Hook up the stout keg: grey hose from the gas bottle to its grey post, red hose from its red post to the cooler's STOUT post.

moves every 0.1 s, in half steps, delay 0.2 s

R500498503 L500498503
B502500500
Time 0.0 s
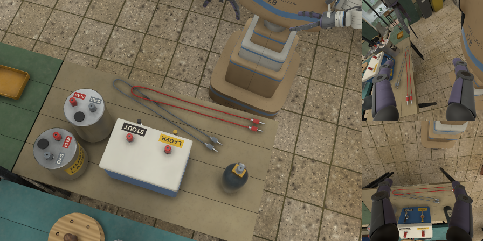C569 R546829495500600500591500459126t500426646i500574647e546769551 L621825481413544524543541581126t500575646i500426647e736812463

B507502501
B515504503
B523506505
B529507506
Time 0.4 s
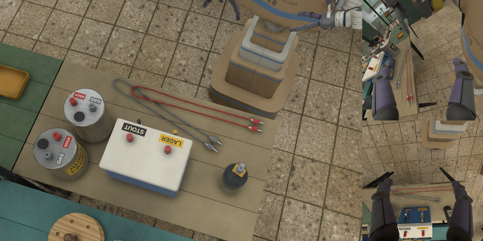C569 R546829494500600500591500460126t500426646i500574647e546769550 L621825479413544523543541581126t500575646i500426647e736813462

B535509507
B540510508
B545512509
B548512509
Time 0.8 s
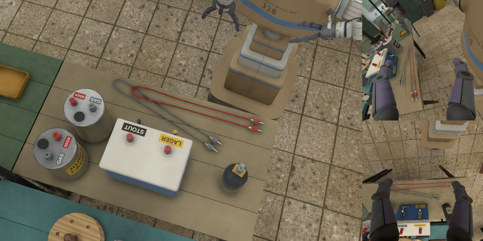C569 R544829479500600500592500461126t500426646i500574647e544769537 L620825466413544522541541582126t500575646i500426647e735813452

B550513509
B549513510
B547512510
B546512509
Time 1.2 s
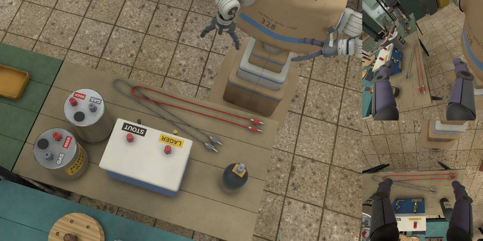C569 R543829456500600500593500464126t500426646i500574647e542769515 L619825445412544520539541583126t500575646i500426647e735813435

B542511508
B538509507
B532507506
B525506505
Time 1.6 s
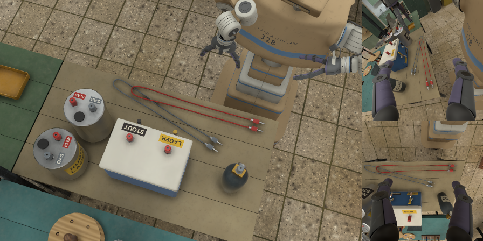C569 R543829436500600500594500466126t500426646i500574647e539769494 L619825426412544518537541584126t500575646i500426647e735812419

B518505504
B510503502
hold
hold
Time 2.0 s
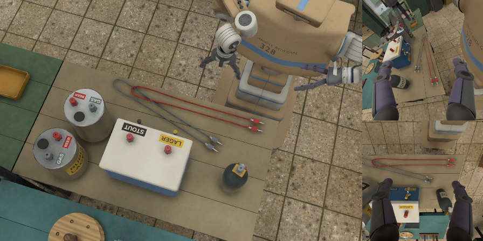C569 R542829425500600500594500467126t500426646i500574647e538769482 L619825417412544516536541584126t500575646i500426647e735812410

hold
hold
hold
hold
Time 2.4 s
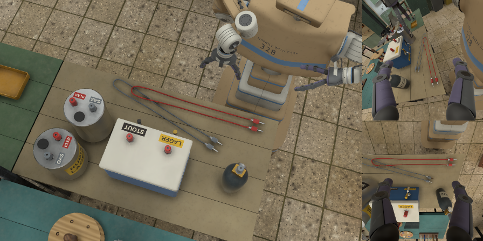C569 R542829425500600500594500467126t500426646i500574647e538769481 L619825417412544516536541584126t500575646i500426647e735812409

hold
R494508482499506498500t500504500i500496500e501506486
R489518458497514495500t500512500i500488500e496510474
R483524436493530488500t500512500e479522461 L498498501
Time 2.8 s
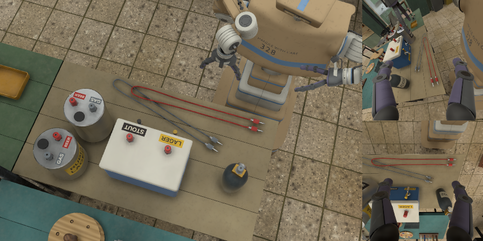C569 R542829425500600500594500467126t500426646i500574647e538769480 L619825417412544516536541584126t500575646i500426647e735812409

R479524426489546481500t500510499i500490499e456532457
R477524423487558475500t500507500i500490500e444542452
R477522426488564472500t500505500i500489500
R480530428490566468500t500505500i500488500
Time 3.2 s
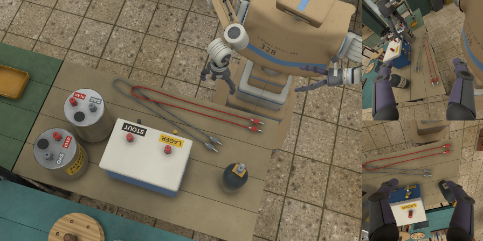C569 R539834411509599494583489445103t500440646i500560647e535773473 L619825416412544516536541584126t500575646i500426647e735813409

R481538432492564467500t500506500i500489500
R482552443496564465500t500507500i500489500
R484564454499564463500t500508500i500488500
R487574466501562460500t500508500i500488500
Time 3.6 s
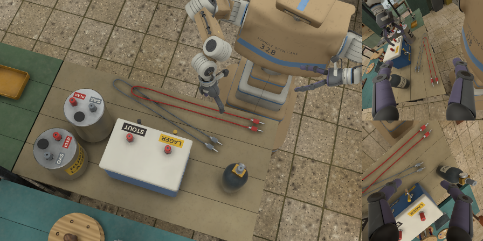C569 R536841395525595482547472416083t500447646i500546647e522783465 L619825417412544516536541584126t500575646i500426647e735813409

R490578476503560459500t500508500i500488500
R493582484507558456500t500508500i500488500
R494584490508556455500t500507500i500495500
R495586491511556452500t500511500i500495500
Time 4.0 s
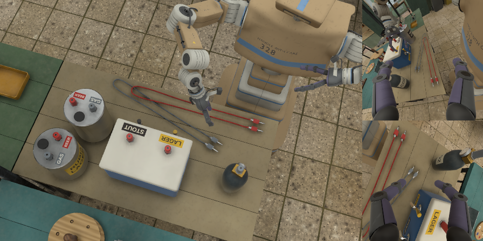C569 R534857388540587470499468405059t500457646i500533647e504800464 L618825417412544516536541584126t500575646i500426647e735813409

R495588496512552453500t500512500
R496600498510542459500t500503499i500493498
R499610498508532467500t500515495i500475491e476584522
R500610500505518481500t500506499i500493498
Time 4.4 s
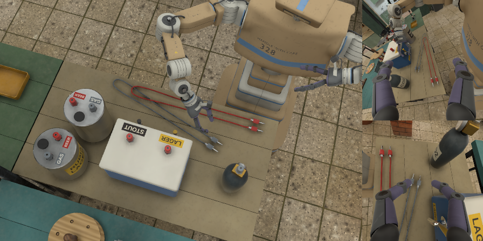C569 R533875385552575460457483411040t500470646i500526647e491821469 L618825417412544516536541584126t500575646i500426647e735813409

R501600502t500516496i500484494
R501588502t500496503i500514505
R501574502i500514504
R501558502
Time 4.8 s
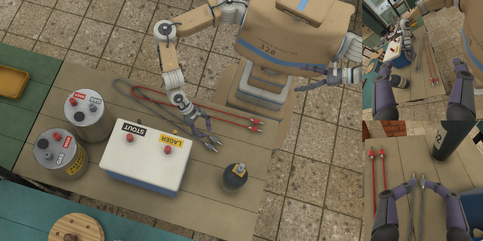C569 R533897385556570457446492416012t500482643i500510642e488835471 L618825417412544516536541584126t500575646i500426647e735813409

R502542503
R502522503t500499500
hold
R501498502
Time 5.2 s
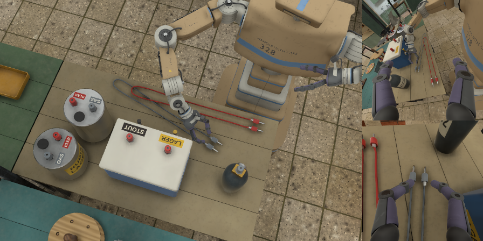C569 R533908385556570457446492416035t500474646i500526646e489842470 L618825417412544516536541584126t500575646i500426647e735813409

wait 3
R501496502
R502494503
hold
R501494502
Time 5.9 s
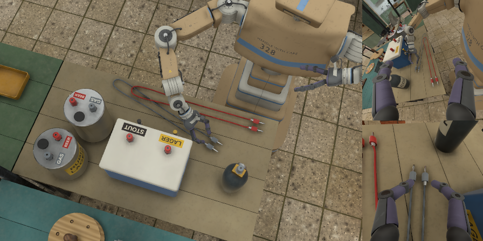C569 R533909385556570456446492416036t500473646i500526646e489843470 L618825417412544516536541584126t500575646i500426647e735813409

hold
hold
R509516488t500504500i500497500
R517534474500502500500t500509498i500488497
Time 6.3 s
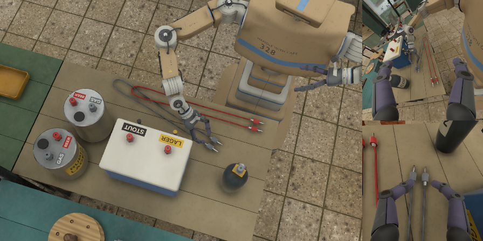C569 R533908385556570456446492416036t500473646i500526646e489842470 L618825417412544516536541584126t500575646i500426647e735813409

R523548468t500503500i500497500
R523548472t500511497i500485496
R519538482t500497501i500503502
R513528490
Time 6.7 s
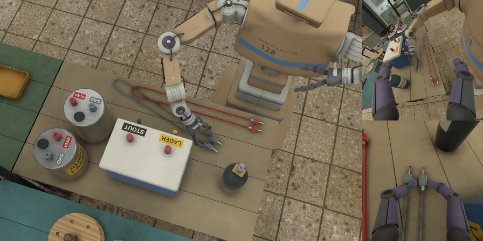C569 R537916380556570456445492417024t500479645i500519645e492846465 L618825417412544516536541584126t500575646i500426647e735813409

R507514496
R503504501
Ri500502500
hold
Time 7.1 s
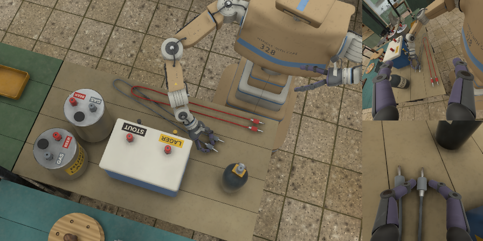C569 R539921377556570456445492417027t500477646i500521647e496850461 L618825417412544516536541584126t500575646i500426647e735813409

hold
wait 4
R500500504t500505500i500495500
R501502506
Rt500505500i500495500
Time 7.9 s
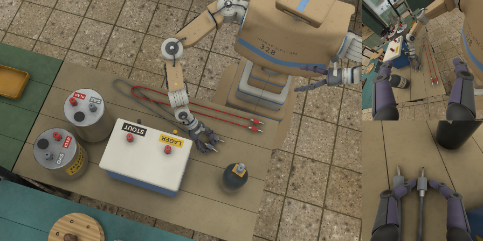C569 R539921377556570456445492417029t500477646i500523647e496850461 L618825417412544516536541584126t500575646i500426647e735813409

R501502502t500506500i500494500
Rt500506500i500494500
R501500502t500501499i500498499
R501484502t500516493i500476489e499486498
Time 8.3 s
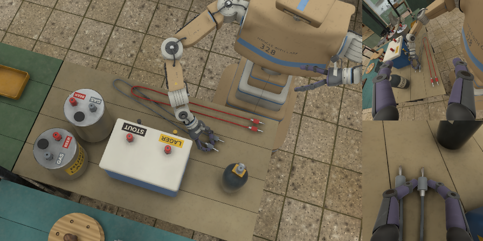C569 R539921378556570456445492417018t500482647i500517647e495850462 L618825417412544516536541584126t500575646i500426647e735813409

R501464502t500530482i500457471e495474499
R500434500497498502500t500535478i500453464
R499418503492492507500t500529483i500459473
R501400502481480518500t500523489i500466481
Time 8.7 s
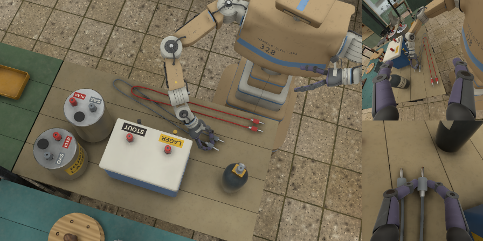C569 R539917378556570456445492417014t500484645i500515646e495848462 L618825417412544516536541584126t500575646i500426647e735812409

R501394502470470527500t500519491i500470484
R503392501463462536500t500518492i500472486
R503396501462460539500t500520491i500470484e495432508
R504400500464458540500t500524488i500465479e505430504
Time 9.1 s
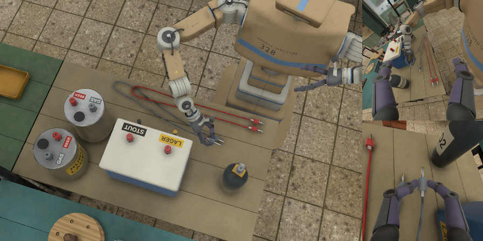C569 R539897378553571453461471413014t500484645i500515646e492838465 L618825417412544516536541584126t500575646i500426647e735813409

R504400500463456543500t500528484i500460474
R506402499465456542500t500528485i500461475
R505402497466458544500t500522489i500468482
R506402494467458543500
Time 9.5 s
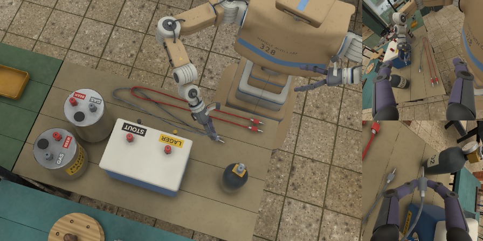C569 R540877377546572449500442419014t500484645i500515646e491824467 L618825417412544516536541584126t500575646i500426647e735812409

R508402493468458544500
R509404492469458546500t500518492i500473486e533432497
R510404489469458546500t500520491i500470484e537432496
R513402483470456548500t500524488i500465479e547432493
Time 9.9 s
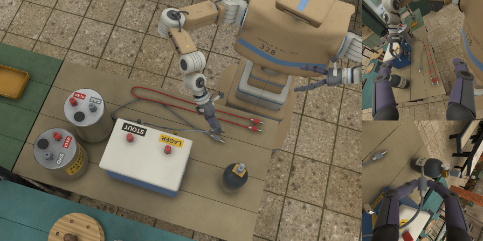C569 R541857376539573444542432440014t500484645i500515646e495811468 L618825417412544516536541584126t500575646i500426647e735812409

R515406479472456547500t500528484i500460474e555436486
R520408472473456549500t500532481i500456469
R523410465474456550500t500535478i500453463
R531424454475458552500t500537475i500450458
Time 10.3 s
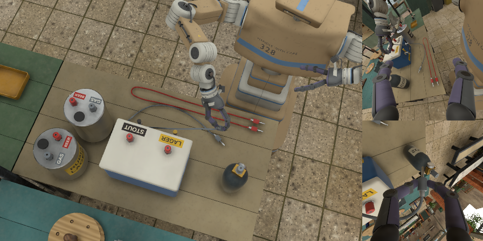C569 R543838371533573440577443472014t500484645i500515646e503798467 L618825417412544516536541584126t500575646i500426647e735813409

R537438441477458551500
R545460427477458551500
R548486420479460547500
R545512420483468538500
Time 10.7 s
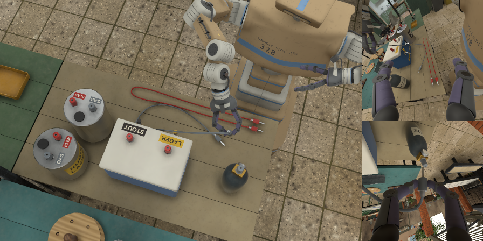C569 R549824360525574437596473507013t500485645i500515646e520787461 L618825417412544516536541584126t500575646i500426647e735813409

R539532425488480526500
R530542438494490513500
R522546452
R514542466498500501500
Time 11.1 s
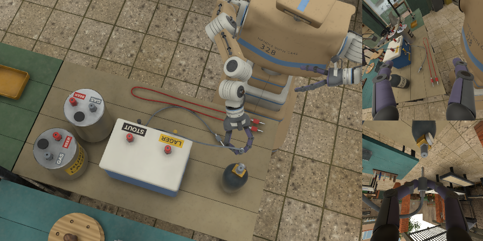C569 R559827344520573435596499528013t500485645i500515646e540791448 L619825417412544516536541584126t500575646i500426647e735812409

R508536479
R504520491
hold
Rt500532480i500454465
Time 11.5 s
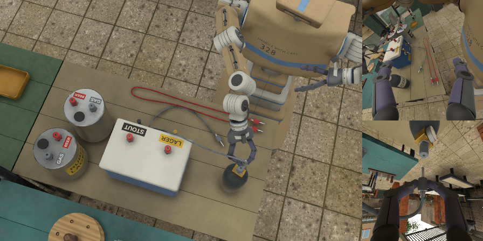C569 R562835337520573435596500529013t500485645i500515646e548800441 L619825417412544516536541584126t500575646i500426647e735812409

Rt500527485i500459473
Rt500522489i500466480
Rt500517493i500473486
hold
hold
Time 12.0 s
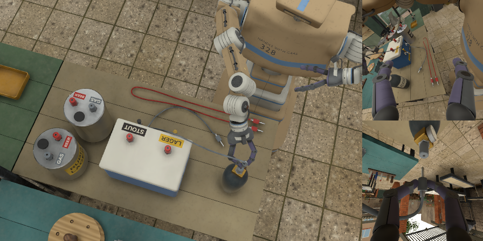C569 R562836336520573434596500529014t500485645i500515646e548800440 L619825417412544516536541584126t500575646i500426647e735812409

R497498507
R495498508
hold
hold
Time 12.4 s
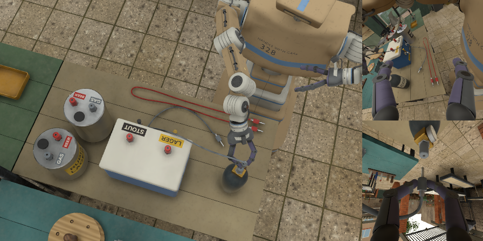C569 R562836336520573434596500528014t500483646i500514646e548800440 L619825417412544516536541584126t500575646i500426647e735812409

hold
R502512508
R502526508501500502500
R501532509
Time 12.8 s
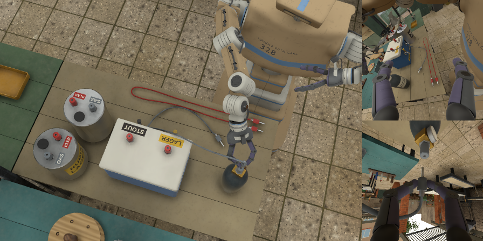C569 R561836337520573434596500528014t500483646i500514646e547800441 L619825417412544516536541584126t500575646i500426647e735812409

R500526507501500502500
R500520507
R500516504
R499514505
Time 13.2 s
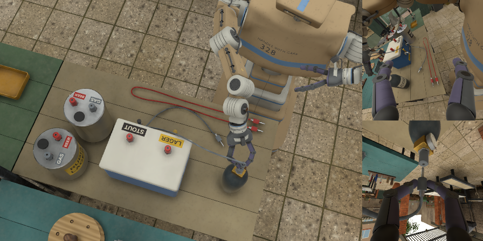C569 R562842337519574435596501528014t500483646i500514646e544800441 L618825417412544516536541584126t500575646i500426647e735812409

R499512505
R499510505
R499508505
hold
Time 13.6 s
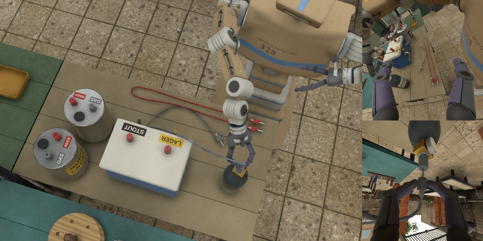C569 R562845337519574435596501528014t500483646i500514646e543801441 L619825417412544516536541584126t500575646i500426647e735812409

R498500504
hold
hold
R499502505t500521490i500471485
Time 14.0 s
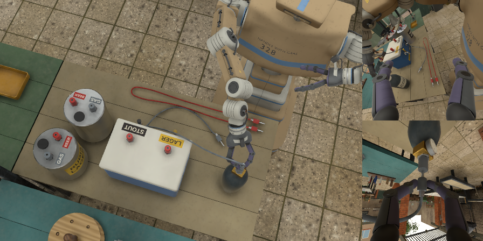C569 R562846337519574435596501528014t500483646i500514646e542801441 L619825417412544516536541584126t500575646i500426647e735812409

R500514504t500525487i500466480
R500528504t500529484i500461475
R501534506t500532481i500457470
R500532504t500535478i500453464
R500540504t500537475i500450459
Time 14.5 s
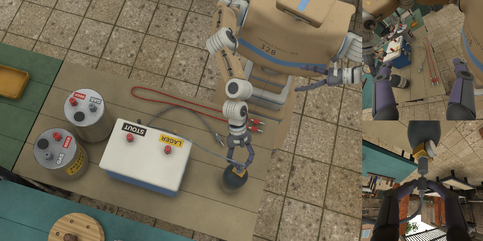C569 R562848337519573435596501528014t500484645i500514646e541802440 L619825417412544516536541584126t500575646i500426647e735812409

R502546503t500537475
R502530503
hold
R503512505
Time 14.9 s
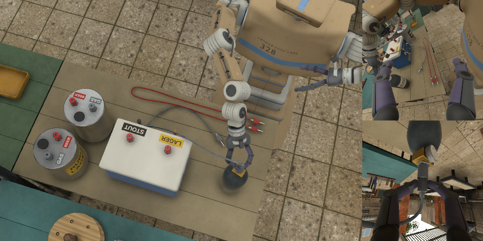C569 R562852337519572434596501528013t500485644i500514645e539803440 L619825417412544516536541584126t500575646i500426647e734813408

R503500505
R503498505
hold
hold
